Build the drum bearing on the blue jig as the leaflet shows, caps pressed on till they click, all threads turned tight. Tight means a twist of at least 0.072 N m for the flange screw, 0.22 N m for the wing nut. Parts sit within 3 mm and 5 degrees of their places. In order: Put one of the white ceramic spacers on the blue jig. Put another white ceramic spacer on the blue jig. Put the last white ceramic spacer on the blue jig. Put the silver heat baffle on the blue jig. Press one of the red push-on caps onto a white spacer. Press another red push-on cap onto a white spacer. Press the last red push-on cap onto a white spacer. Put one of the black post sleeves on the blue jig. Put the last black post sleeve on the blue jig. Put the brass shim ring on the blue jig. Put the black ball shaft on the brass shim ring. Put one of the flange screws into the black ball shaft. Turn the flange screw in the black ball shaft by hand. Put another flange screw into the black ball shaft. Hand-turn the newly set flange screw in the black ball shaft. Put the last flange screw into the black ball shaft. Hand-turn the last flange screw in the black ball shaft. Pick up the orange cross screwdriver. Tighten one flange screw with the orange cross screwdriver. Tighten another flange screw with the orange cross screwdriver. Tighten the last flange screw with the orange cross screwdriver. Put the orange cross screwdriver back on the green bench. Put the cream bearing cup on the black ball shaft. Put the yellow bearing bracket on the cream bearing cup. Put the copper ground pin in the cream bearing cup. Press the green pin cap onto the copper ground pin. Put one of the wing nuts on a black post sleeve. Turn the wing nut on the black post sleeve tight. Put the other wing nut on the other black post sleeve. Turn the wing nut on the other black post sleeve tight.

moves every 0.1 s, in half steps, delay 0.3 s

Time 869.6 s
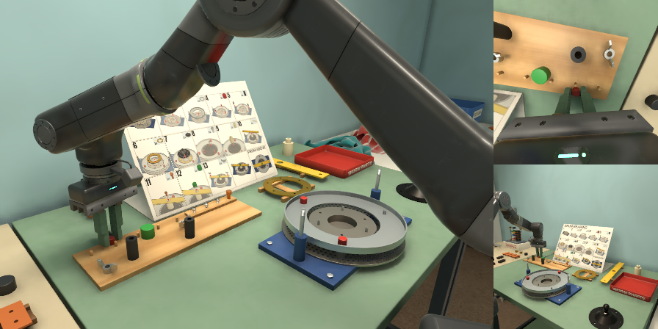C521 R439597391500600500449500414015e505491345

R508474500
R522448502500496500500
R553432508500492500500
R583432512500488500500
R601440513500484500500
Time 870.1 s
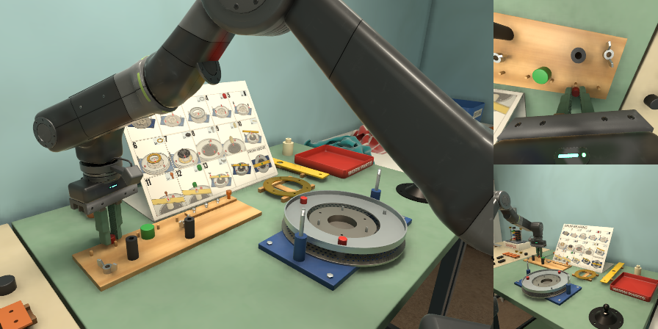C521 R440595391500600500449500414014e506489345

R611452515500482500500
R615464516500480498500
R617470516500480498500
R617476516500482498500
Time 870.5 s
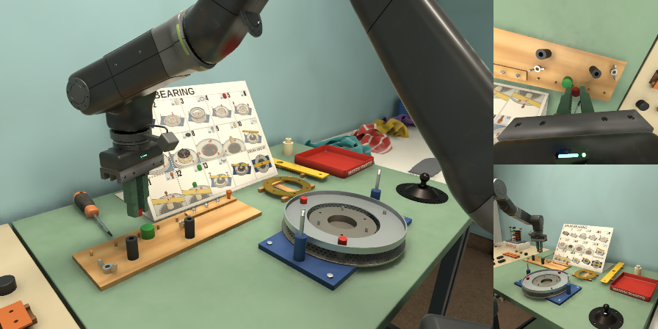C521 R456581393499600500456500410014e519475344

R619480517500482498500
R619484519500480498500
R619486517500480500500
R619490517500482500500
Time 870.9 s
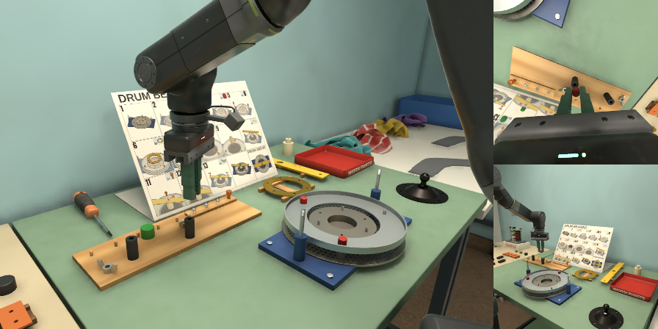C521 R481575397499600500470500405014e536463344

R621492517500482498500
R621494517500480498500
R619496517500480498500
R619500517500482498500
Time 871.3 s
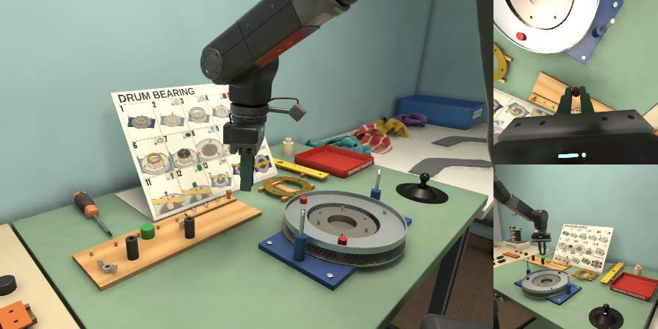C521 R507572401499600500484500401014e550455343

R619504517500482498500
R619508517500480498500
R619512519500480498500
R619516519500482500500
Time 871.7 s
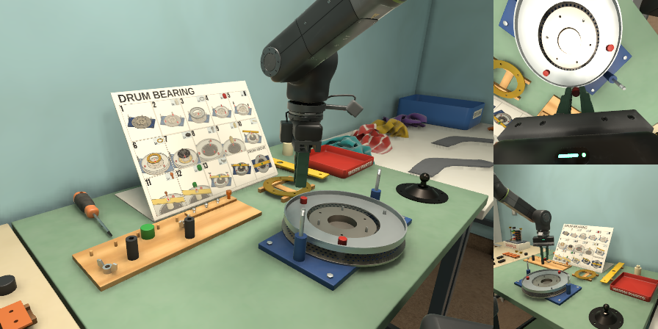C521 R533572405500600500499500400014e563451342

R615522518502482500500
R603532516502484498500
R585540512501486496500
R553540508500490498500
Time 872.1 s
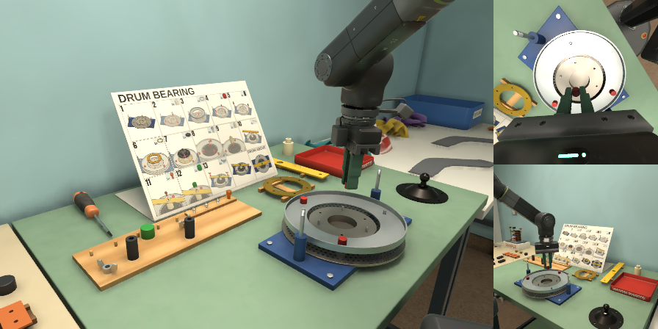C521 R559574409499600499513499401014e572450345

R524536503
R508526500
R500516500
hold
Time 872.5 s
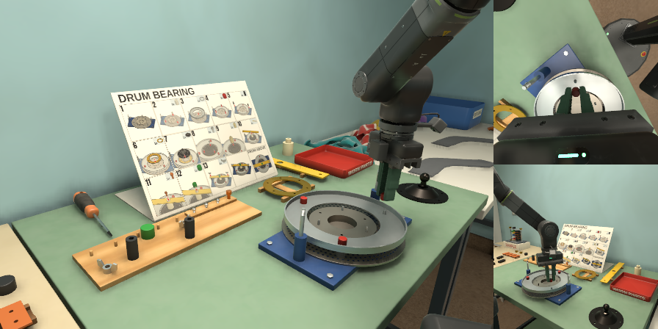C521 R578582412499600500524500403014e577453352

hold
hold
hold
hold
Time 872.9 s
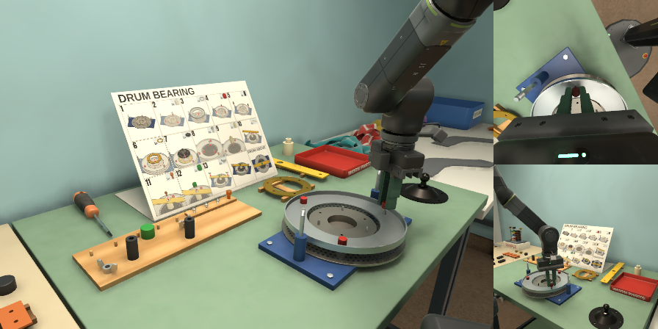C521 R579586412500600500524500403014e576454356

R498500498
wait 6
R500500500
R500502500
R498506498
R498508498
R500508498
R500508498
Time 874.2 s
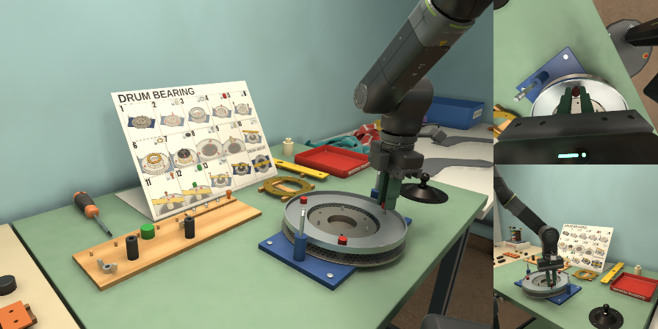C521 R578587412500600500524500403014e576454356

R500510498
R498510498
R498510498
R498512498
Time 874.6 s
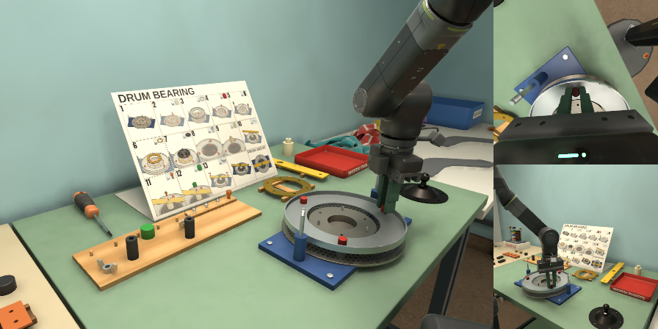C521 R578589412500600500524500403014e575455358

R498514498
hold
R498500500
hold
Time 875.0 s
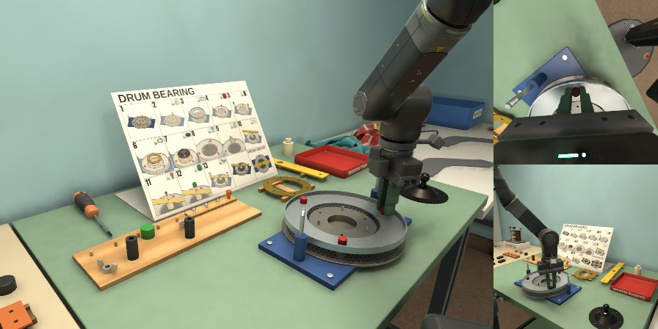C521 R578590412500600500524500403014e575456359

hold
hold
hold
hold
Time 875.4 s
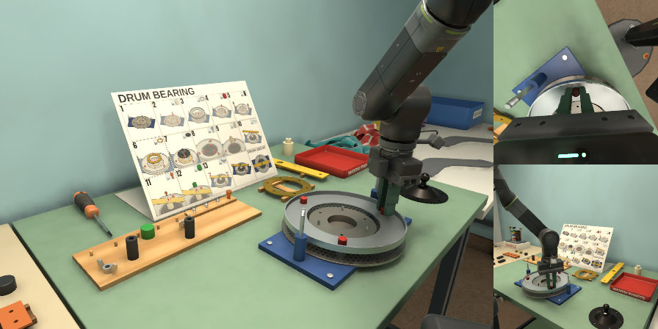C521 R578590412500600500524500403014e575456359

R498500500500500500510
R498500500500500500507
hold
hold
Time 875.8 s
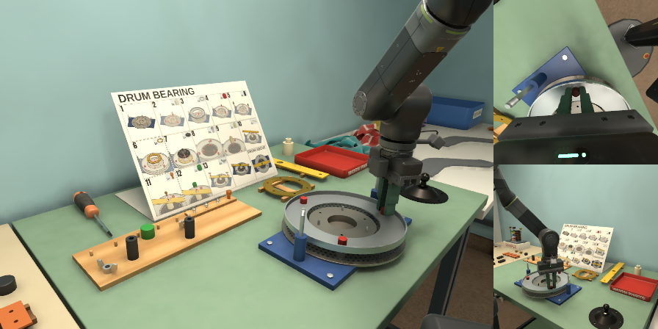C521 R578590412500600500524500403014e575456359

R498496498
R494482497500502500500
R483466495500504500500
R453458491500514500500
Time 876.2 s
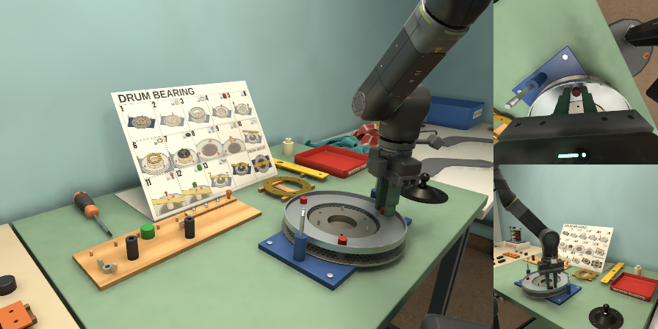C521 R578590412500600500524500403021e575456359

R419460486502524500509
R395468484500530500500
R387474482500534500500
R383480484500534500500
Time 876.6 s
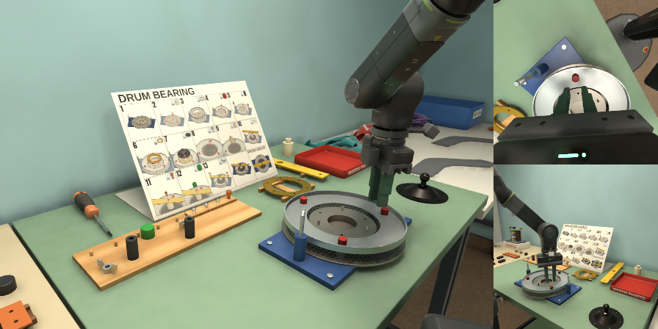C521 R571583411500600500516500401021e574453353

R381484483500534500500
R381490481500536502500
R381492481500536502500
R381494481500534502500
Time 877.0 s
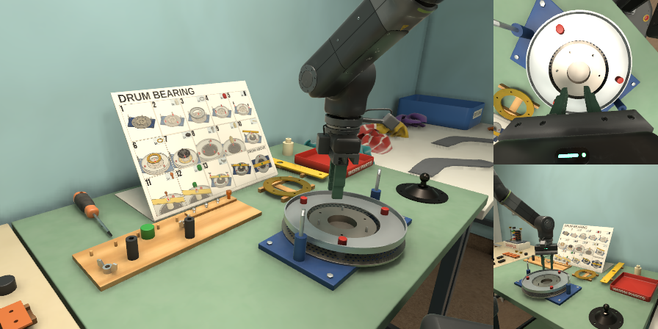C521 R546578408501600500492500400030e566452347

R379496483500534502500
R381500483500536502500
R381502481500536502500
R381506481500534502500
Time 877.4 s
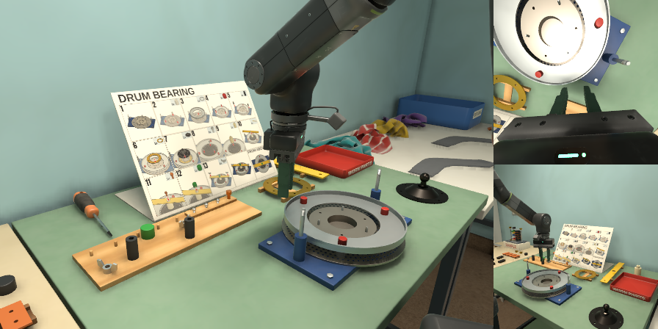C521 R520576404500600500466500406030e556454345

R383512482500534500500
R395518484500532500500
R409522487500526502500
R439526490500518502500
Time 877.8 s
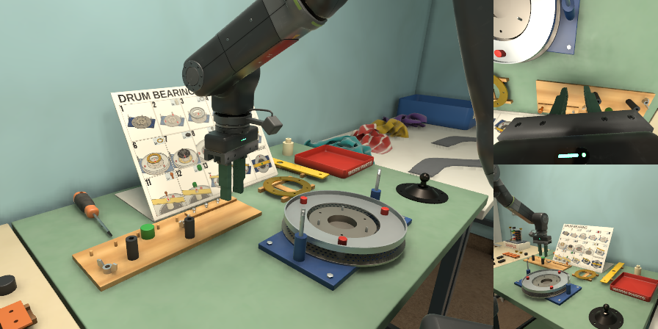C521 R493577400500600500442500419030e543460345

R469528494500510502500
R490522498
R500516498
R502508498
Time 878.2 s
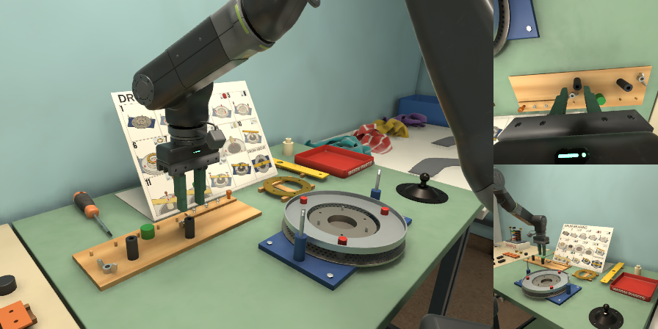C521 R476582398501600500429501430030e530467346

hold
hold
hold
hold
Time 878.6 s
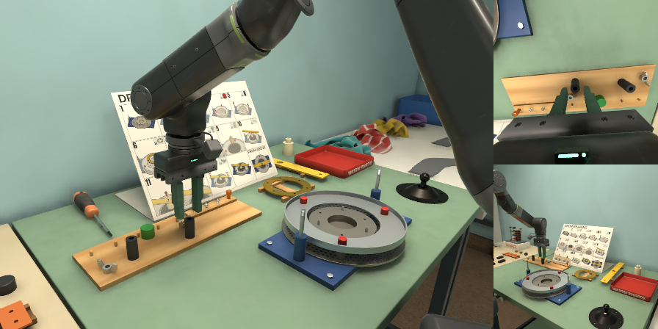C521 R475586398500600500428500430030e528469347

R502498498
R504498499
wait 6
R500514498
R502528498
R502532498
R502526498500500500469
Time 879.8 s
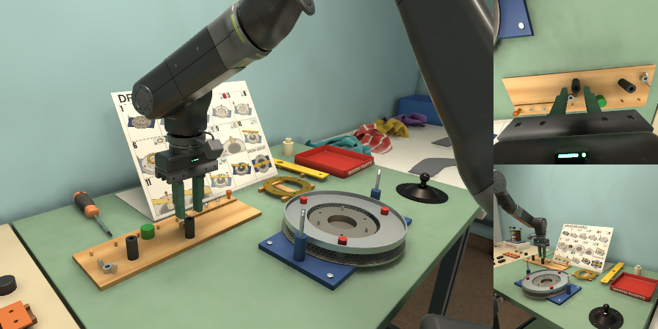C521 R476585398500600500428500430030e528469347

R500514498
hold
hold
hold
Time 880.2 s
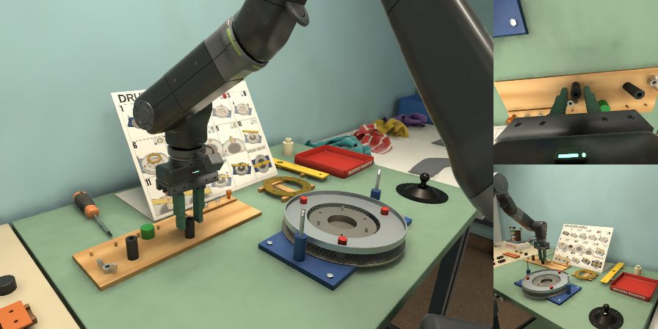C521 R476592398500600500428500430030e525472349

hold
R505496497
R518476493
R537452487
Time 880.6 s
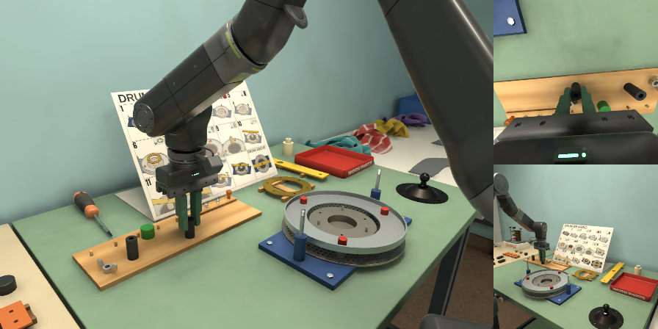C521 R476592398500600500428500430018e525472349

R566434476
R590430468
R603430465
R607434464
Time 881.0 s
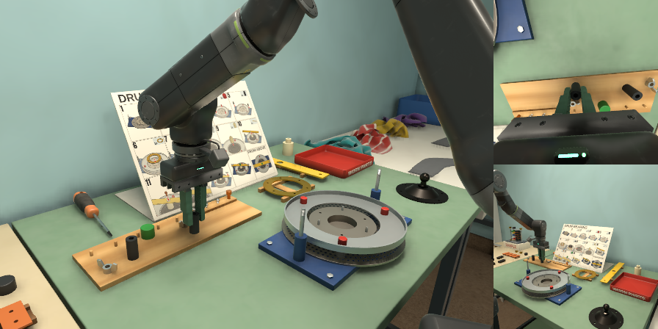C521 R480587397500600500428500430018e529468347

R611440462
R611446462
R605454463
R592466467
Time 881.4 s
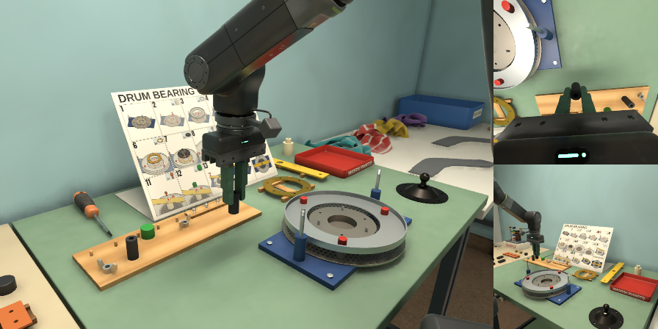C521 R501573390499600500428500430018e549454337

R566488476
R537506487
R515514495
R505512497
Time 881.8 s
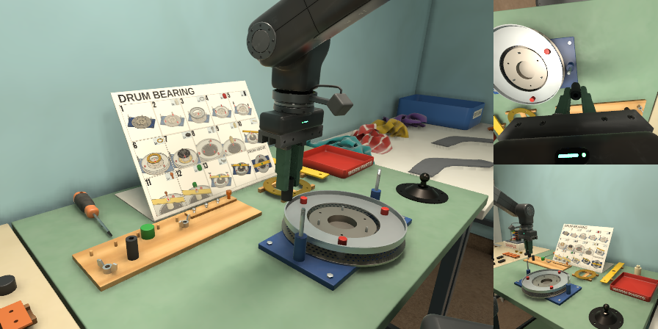C521 R523563382499600500428499430018e569446326

R502508498
hold
hold
hold
